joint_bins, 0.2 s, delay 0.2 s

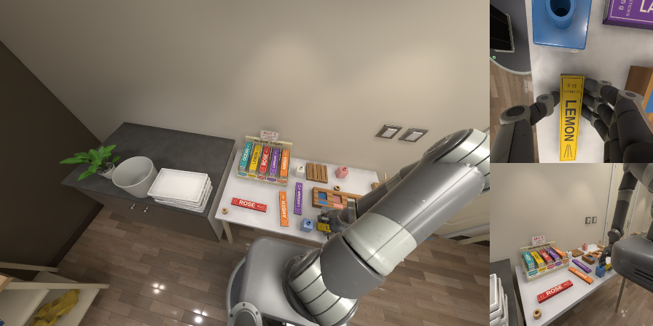R joints 41 49 4 131 -34 -2 -3, 368 -201 27, 7 4 -100, 100 1 7, 38, tips 0 -32 175, 30 30 178, 0 30 177, -30 29 178. Torso joints 888. Base. Camera 13 173 950, 59 14 -79, 22 -97 0

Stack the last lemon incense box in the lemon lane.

140 113 141 133 124 143 123 39 128 128 128 128 128 128 128 128 128 128 128 128 128 128 128 128
